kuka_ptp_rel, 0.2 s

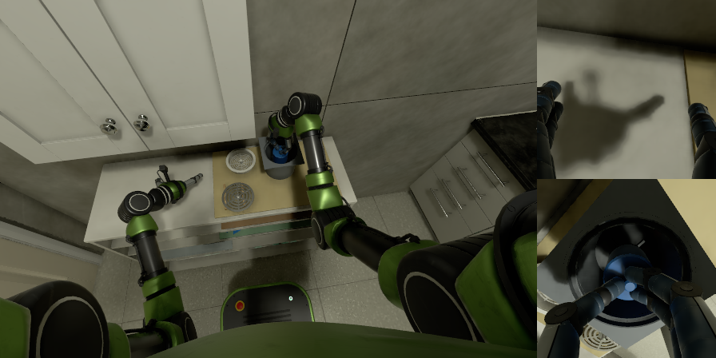R joints -5 24 93 29 -91 138, 625 -120 931, -2 -1 -100, -57 -82 2, 1, tips 0 -10 145, 12 7 146, -12 10 147. L joints 18 -8 112 51 -74 58, 565 265 880, 74 6 -67, 8 -100 0, 126, tips 0 75 145, 12 -74 147, -12 -74 147. Torso joints 615. Camera 101 -8 1605, 51 -7 -86, -13 -99 0

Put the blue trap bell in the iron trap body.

R: PTP_REL {A1 0.06, A2 -0.84, A3 -1.66, A4 0.07, A5 2.16, A6 -1.26}
R: GRIP(0.0)
